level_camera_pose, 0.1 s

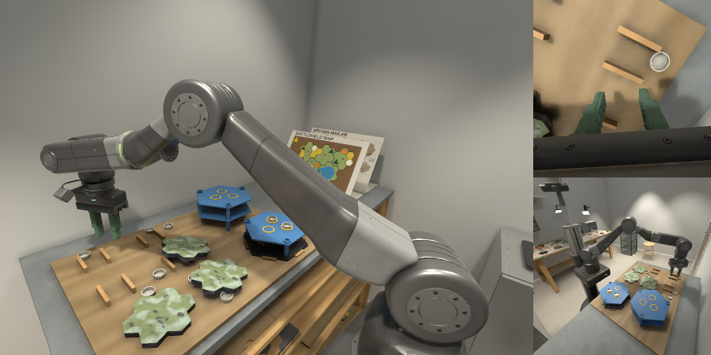R -405 377 590, 1 100 -1, -98 1 19, 40. Base. Camera 458, 2 32 95, 100 -5 0
R399594397501600499402501519040 B500500500

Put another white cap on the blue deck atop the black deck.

R387596394500600500402500519040
